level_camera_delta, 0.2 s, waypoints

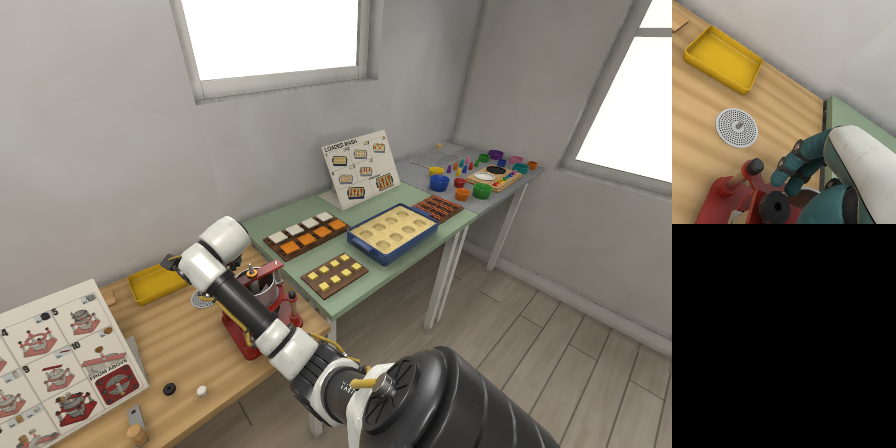R -277 527 520, -1 100 0, -52 0 85, 34, tips 15 23 124, 24 71 125, 6 71 125, -10 40 65, -21 39 59. Base. Camera 746, 0 56 83, 100 0 0

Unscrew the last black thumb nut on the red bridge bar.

R499500501500560499499t500500500i500501500m500500500r500500501l500500500 B500500500
